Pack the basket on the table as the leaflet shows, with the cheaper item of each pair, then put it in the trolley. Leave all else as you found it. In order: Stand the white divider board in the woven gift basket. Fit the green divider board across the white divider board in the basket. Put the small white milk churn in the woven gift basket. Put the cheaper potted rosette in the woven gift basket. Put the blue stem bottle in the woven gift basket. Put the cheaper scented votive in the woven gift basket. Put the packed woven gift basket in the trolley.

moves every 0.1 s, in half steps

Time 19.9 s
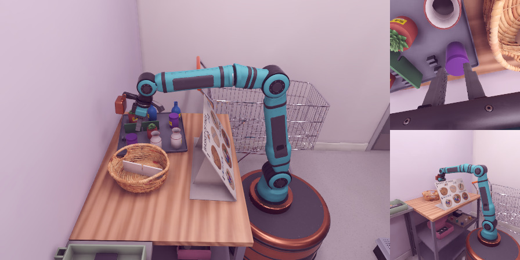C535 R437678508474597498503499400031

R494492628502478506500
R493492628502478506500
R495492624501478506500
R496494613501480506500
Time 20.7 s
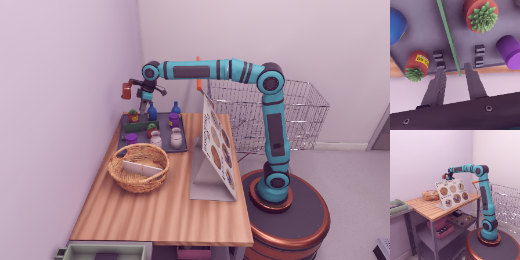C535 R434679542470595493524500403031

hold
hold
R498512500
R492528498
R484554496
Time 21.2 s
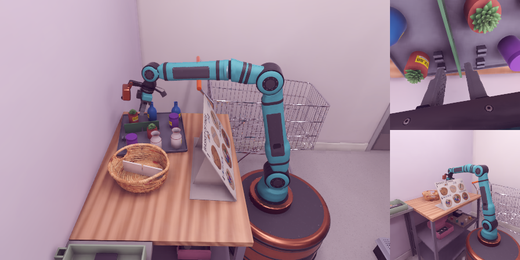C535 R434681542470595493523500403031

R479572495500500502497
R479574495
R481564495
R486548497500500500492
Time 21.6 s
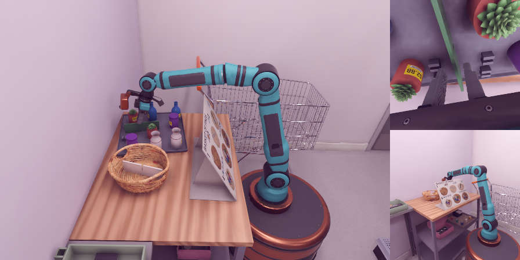C535 R429694541469595493523500403028

R491536496
R497518497
hold
hold
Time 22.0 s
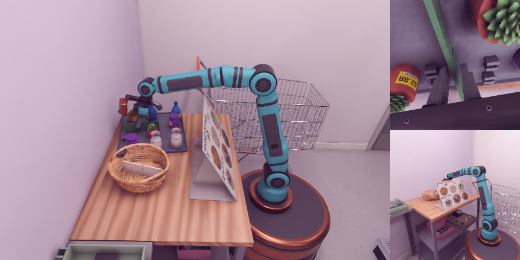C535 R428699540470595493523500403020

R502496500500500500480
hold
hold
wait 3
R503482503
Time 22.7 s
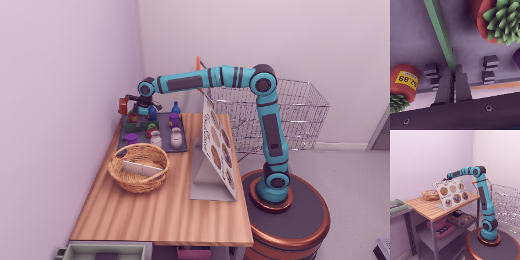C535 R428699540470595493523500403005

R503462503
R504428501
R502404499500498502500
R505388487500494502500
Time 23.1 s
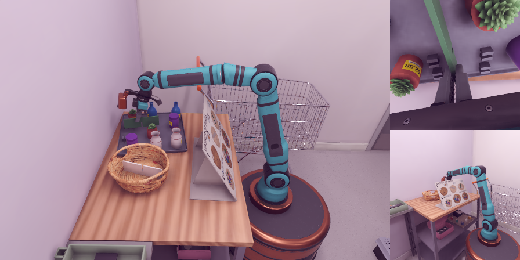C535 R428689540470595493524500403005

R509388471500490500500
R516402440500480500500
R520424412500470500500
R526454389500462500500
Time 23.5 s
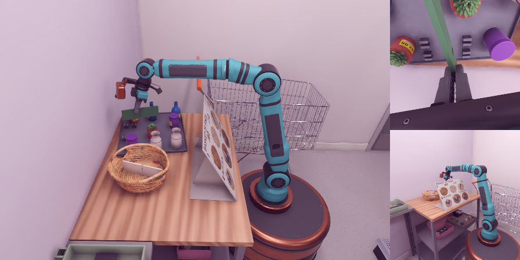C535 R430672531470595490534501406005

R529476376498458499500
R531490371498456499500
R530494369498454499500
R532494369500454500500
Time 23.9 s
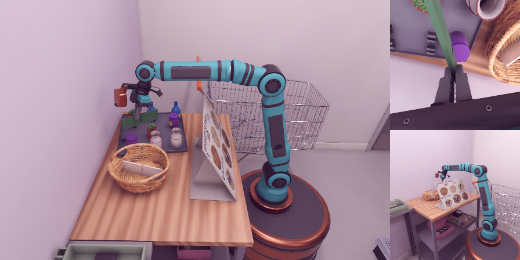C535 R435669508475595482558501419005

R531494369498454499500
R531496370497454500500
R531496371497456500500
R532496370499456501500
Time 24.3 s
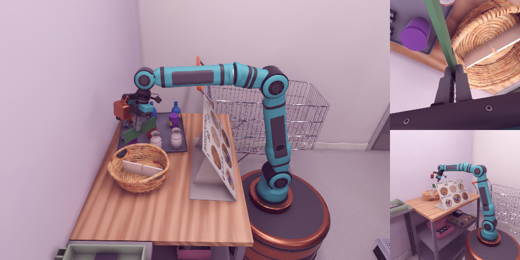C535 R440668484480595476579501438005

R532496369500456500500
R531502371499454498500
R529512377499456498500
R525534404497466499500
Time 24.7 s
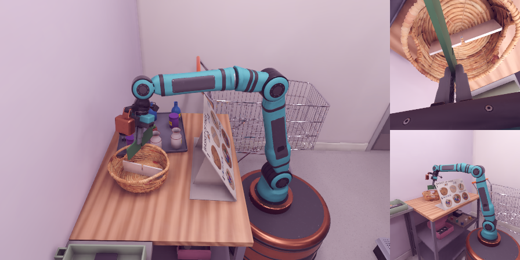C535 R445669461488595472593500463005

R518552432498476501500
R509558465
R506550486
R503528497
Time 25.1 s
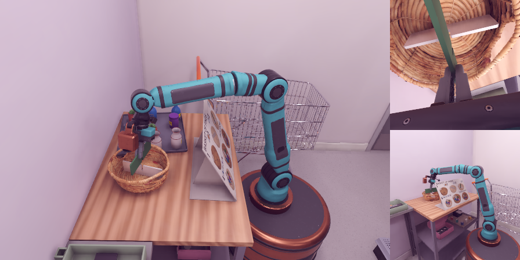C535 R447679452491595470596500473005

hold
R502498501500500500500
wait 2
R501510502
R500524500
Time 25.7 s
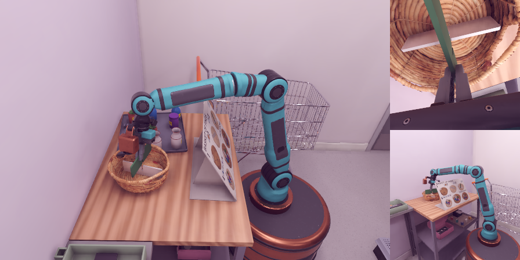C535 R447681452491595470596500473005

R498542501
R500548500
R501542502
R502534501
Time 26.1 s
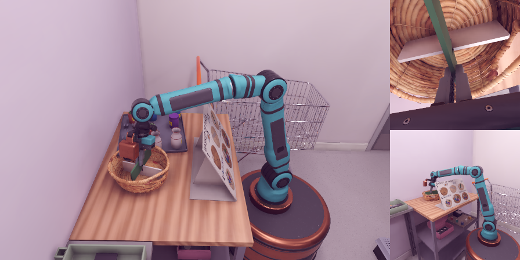C535 R447688452491595470596500473005

R502530499
R502530499
R502528499
R502530499
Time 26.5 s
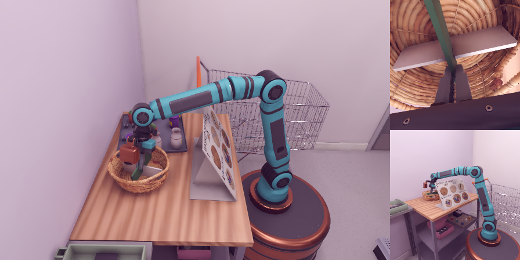C535 R447693452491595471596500473005

R502528499
R502528499
R501526498
R501524498
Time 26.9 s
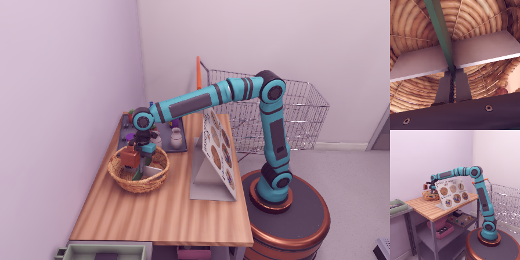C535 R446698452492595471596500473005

R501522496
R501528496
R501530496
R501530496499500498500
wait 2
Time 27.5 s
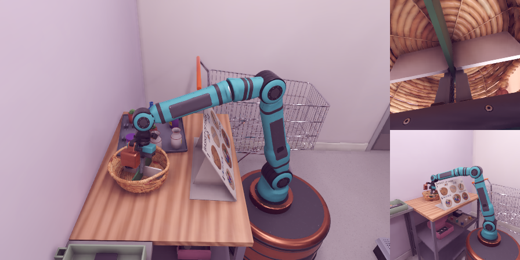C535 R446698452491595470596501473005

R501518498
R502506499
R502496499
R502490501
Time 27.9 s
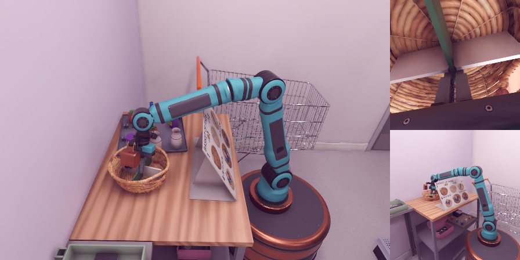C535 R446698452492595470596499473005

R504488501
hold
hold
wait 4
R502494501
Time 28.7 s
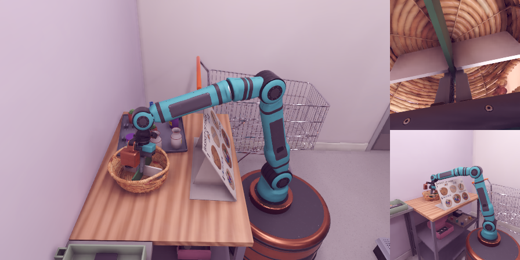C535 R447697452492595470596500473005

hold
hold
hold
R502500501
R502506501
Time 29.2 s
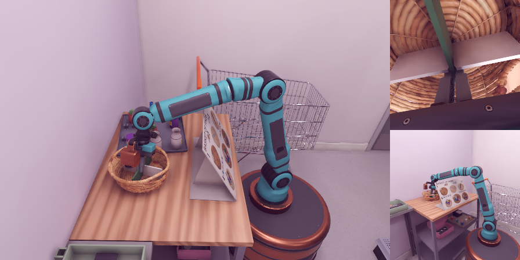C535 R447697452492595470596500473005

hold
hold
hold
R502496499500500500520
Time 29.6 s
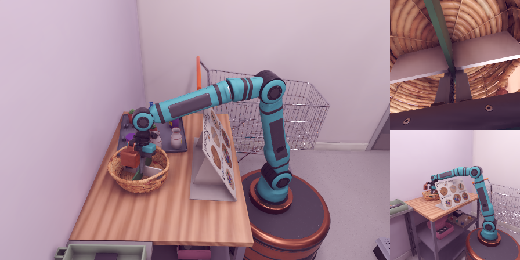C535 R447698452492595470596500473005

hold
hold
R502498501
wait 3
R502482501
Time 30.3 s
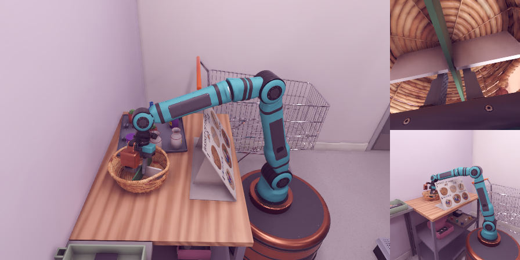C535 R447698452492595470596500473025

R503464503500500500503
R506438513
R508424529500500500510
R514422558
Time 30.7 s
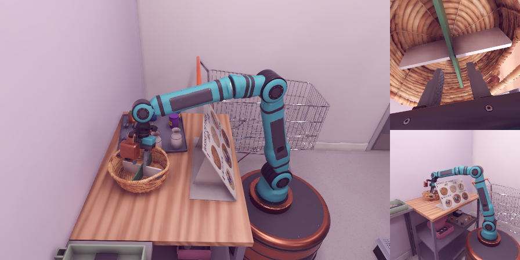C535 R447688455492595470596500473037

R520434588501500502510
R526452609
R529466621500502500510
R528476623
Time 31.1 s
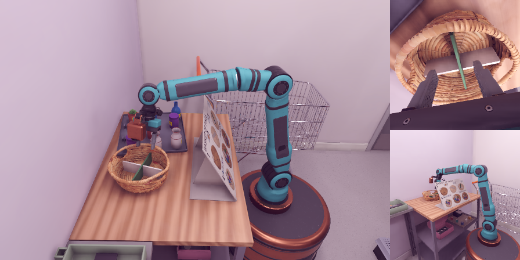C535 R451680471491595470596500473057

R529480625502502499511
R529480625
R530478625502502501508
R529480621
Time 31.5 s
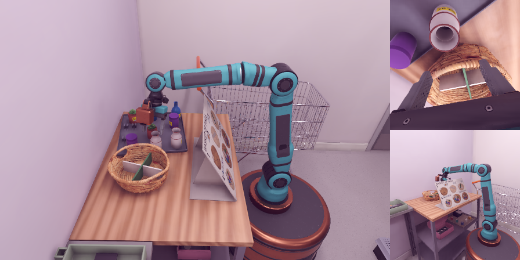C535 R456676497491595470596500471076

R526484609
R518496576
R509508539
R503510512
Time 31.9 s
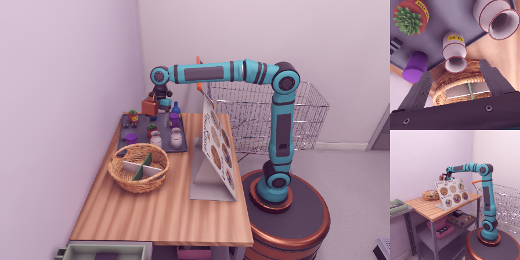C535 R459676509491595470596501471076

R501506502502500499503
R502500501
R502498501
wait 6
R502498501
hold
hold
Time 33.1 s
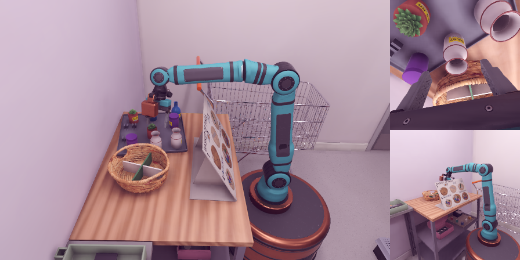C535 R459677509491595471596500471079

R501512496498502501500
R499528490
R497554482
R495572478500500500496
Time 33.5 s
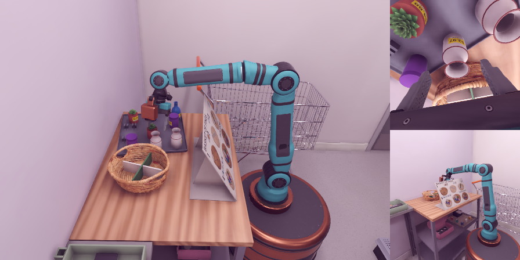C535 R458682508490595471595500470079

R497576478
R499564482498500501493
R500546485498502501500
R499534490
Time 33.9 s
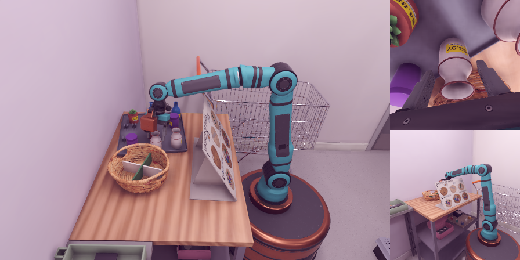C535 R457695504491595470595500470068

R500520494500500500500
hold
hold
R503496501500500500480
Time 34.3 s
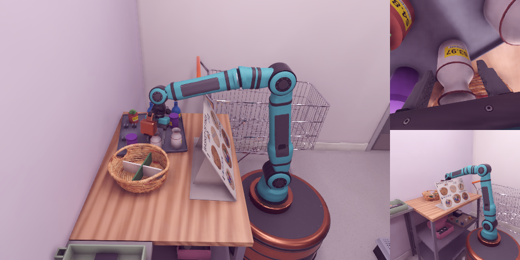C535 R457698503491595470595500470068

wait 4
R502498499500500500495
hold
hold
R503484501
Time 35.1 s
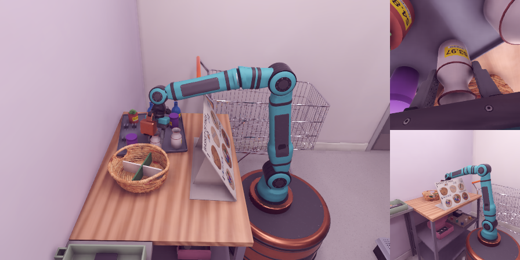C535 R457697503491595470595500470053

R503466501
R503438501
R504414501
R504398499
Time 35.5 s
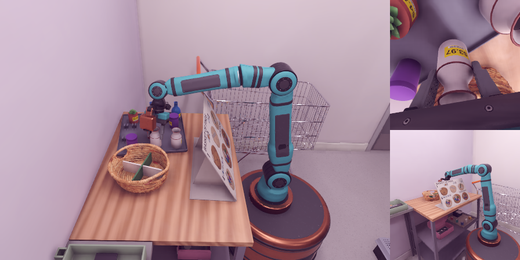C535 R457689503491595470595500470053

R504392492
R502398474500494500500
R504410451500490500500
R503440422500484500500
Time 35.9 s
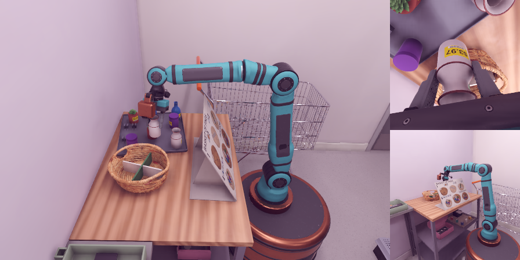C535 R457671499492595470596500473053

R503470399498480501500
R502498386498476500500
R503512383498476500500
R504520384500476500500
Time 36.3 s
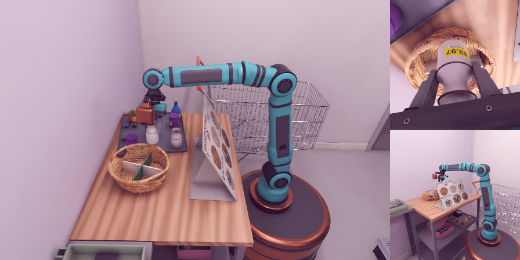C535 R457669480496595469599500486053

R504520384500476500500
R504520385500476500500
R505520385498478502500
R503522392498478500500
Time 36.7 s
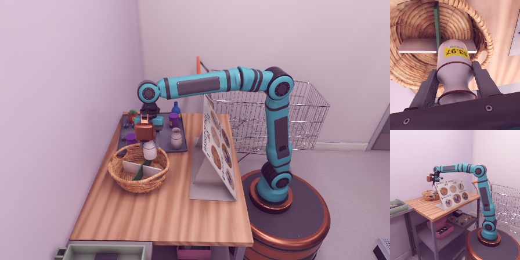C535 R457673458500595470600500501053

R505520404498480500500
R503522432498486500500
R503520462
R503512488
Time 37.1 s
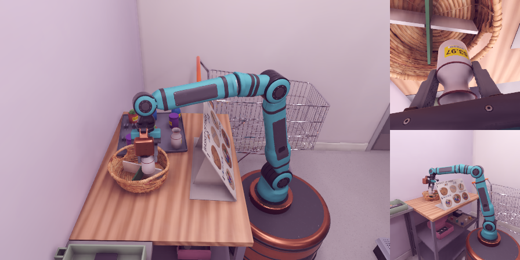C535 R457677445503595469599500510053

hold
hold
hold
R502508498502498500500
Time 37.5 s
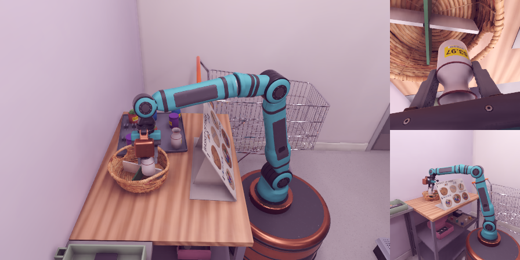C535 R457678444503595469599500510053

R500522498
R500542496
R500556498
R502560498
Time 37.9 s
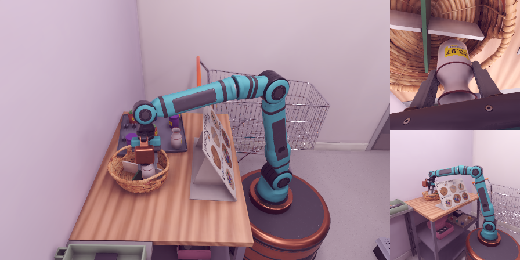C535 R457687443503595470599500511053

R502554500
R502540502
R502528502
R504518500
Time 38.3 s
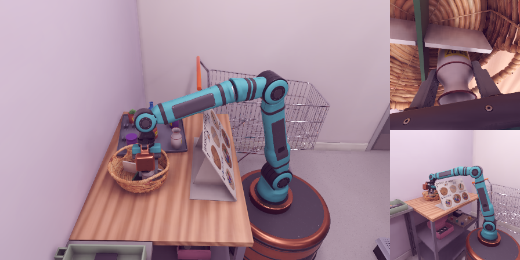C535 R457695444503595470599500511053

R504514500
R504508500
hold
hold
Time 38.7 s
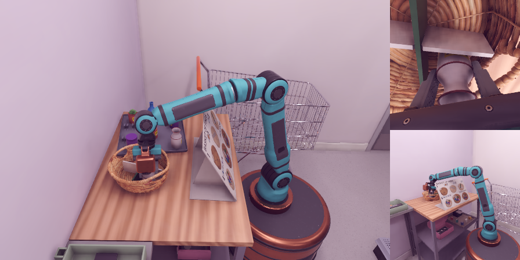C535 R457696443503595469599500511053

R502500500500500500510
R502500500500500500506
hold
hold
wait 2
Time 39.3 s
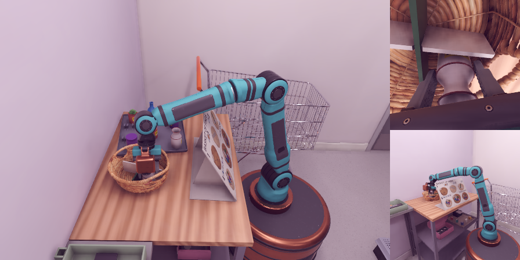C535 R457697443503595469599500511059

R502480502
R502464502
R501438510
R498424520500502500500
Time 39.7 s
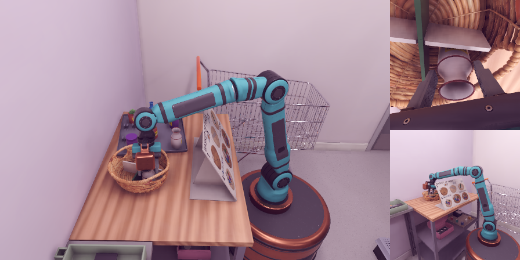C535 R457692444503595470599500511059

R491418547498504502500
R482426572496508502503
R476448598496510502500
R472470612496512500500
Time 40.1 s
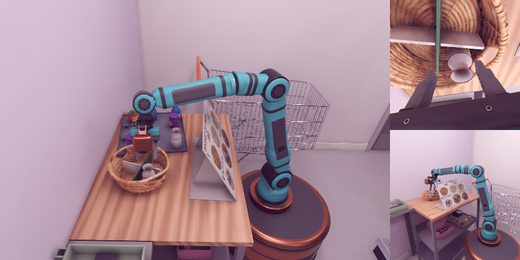C535 R454679455502595467600501507062

R471490618496512500500
R469496620494512502504
R470496621494512502500
R470496622496512502500
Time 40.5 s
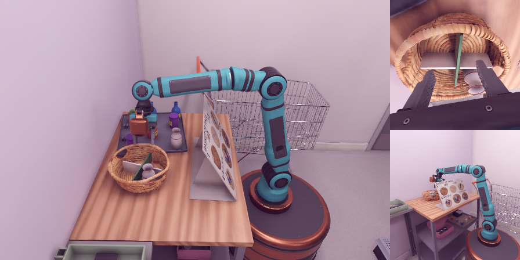C535 R449678474499593464600501500066

R470498622496512500500
R468498621496512500503
R469498621494512502500
R469496620496512502500
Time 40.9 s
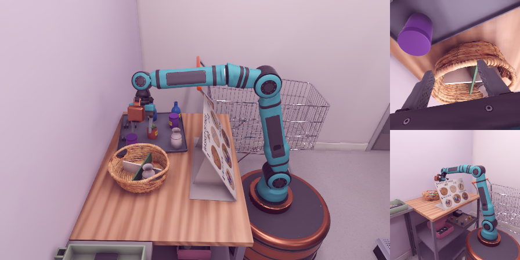C535 R442678499496592461600501492069

R469496621496512502500
R470496622496512500503
R470498622494512501500
R468498621494512501500
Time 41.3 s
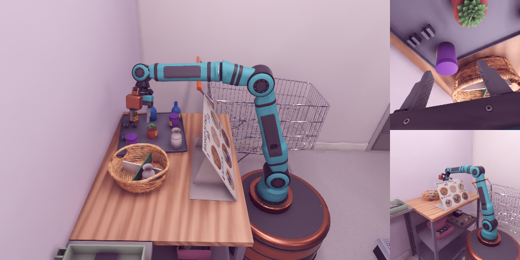C535 R436677521492591458599501484072

R468498620496512501500
R468496621496512501503
R469498622496512501500
R471496621494512501500
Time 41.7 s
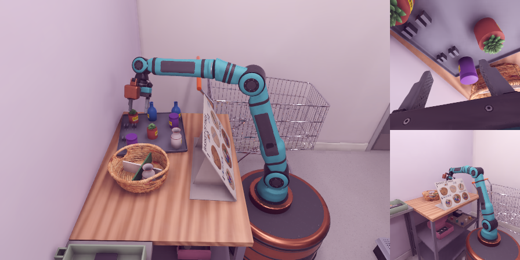C535 R430677542489589456597501477075

R470498620494512501500
R471498621494512501503
R469498616496512501500
R472498604496510501500
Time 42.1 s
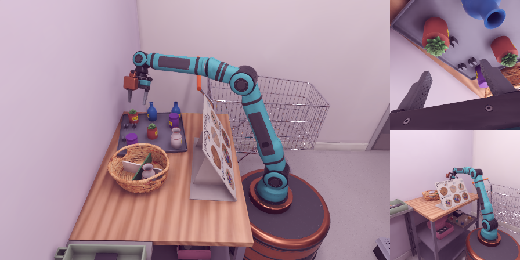C535 R424677564485587453595500470078

R479504567498508501500
R488512533
R496510506
hold
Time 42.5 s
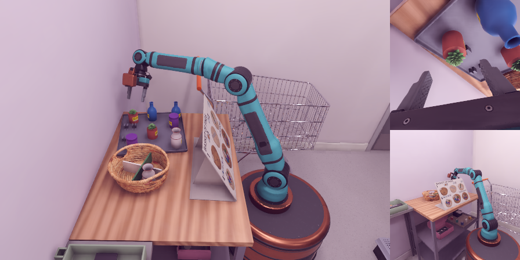C535 R421679573483587453594500466078

hold
R502498499
hold
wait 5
R499510492
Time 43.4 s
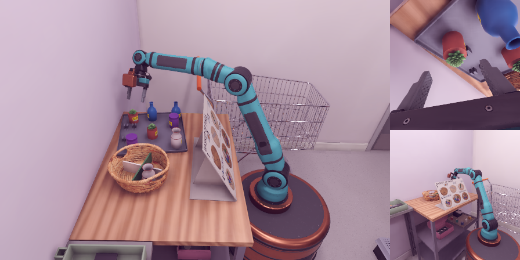C535 R421680573483587453594500466078

R496526482
R491550469
R489568462498502501497
R487570462
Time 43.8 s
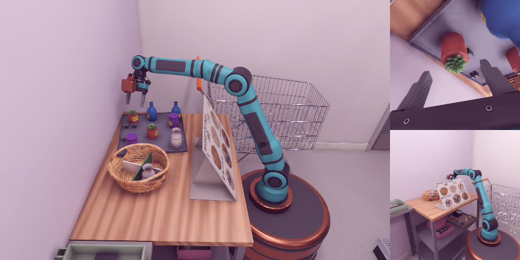C535 R419687569483587453594500466077

R489562468501500502492
R492544473501500502500
R496532478
R498516488
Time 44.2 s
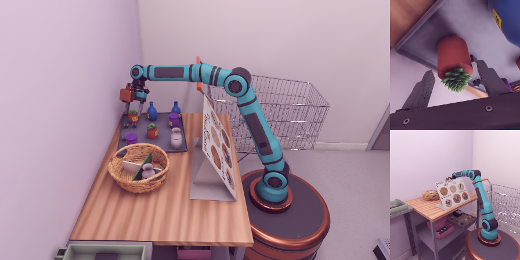C535 R417697563482587453594501466069

R501506496
hold
R503498501500500500481
R503496501
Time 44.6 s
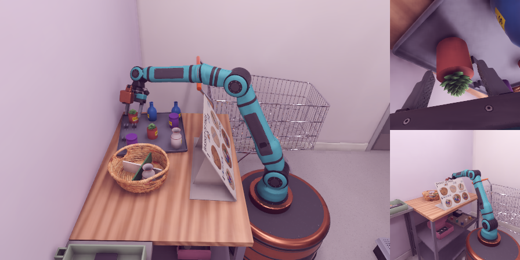C535 R417699563482587453594501466060

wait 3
R502496499500500500495
hold
hold
R503482501
R503462501
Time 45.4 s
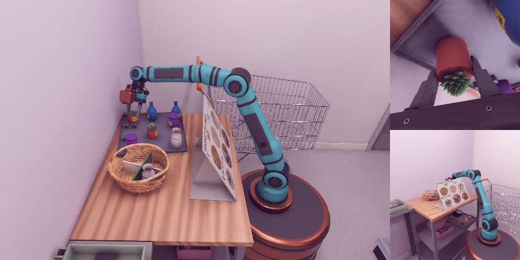C535 R417698563482587453594500466053

R503432501
R502408499
R505392496
R508388487
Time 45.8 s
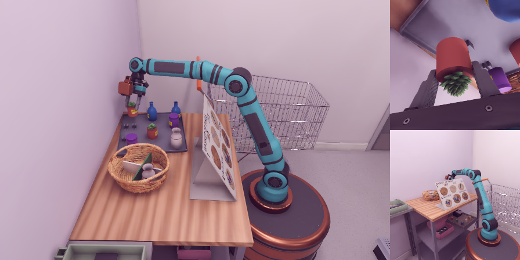C535 R417684563482587453594500466053

R519400463
R530420436
R543448408
R550472392
